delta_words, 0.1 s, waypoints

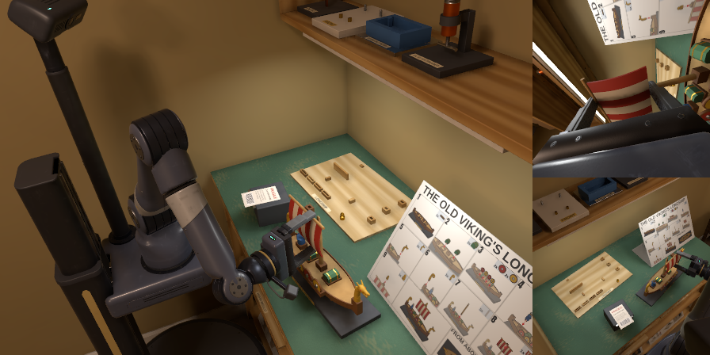R 24 669 751, 78 -1 63, 1 100 1, 92. Base. Camera 891, -7 56 83, 99 12 0

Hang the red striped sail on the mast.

R right 19 down 15 away 10 tipnear 1 ccw 1 close 4 B500500500
